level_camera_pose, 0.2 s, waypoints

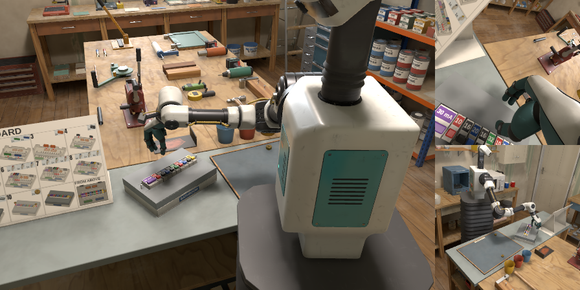R -214 684 1061, 10 99 -9, -71 14 69, 37, tips 16 20 124, 23 72 125, 6 73 125, -10 40 66, -21 39 60. Base. Camera 812, 0 53 85, 100 1 0
R447671515510599491429514569037t500500500i500500500m500500500r500500500l500500500 B500500500

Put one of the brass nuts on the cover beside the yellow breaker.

R447671515510599491429514569024t501512498i500495499m500494499r500500499l500500499
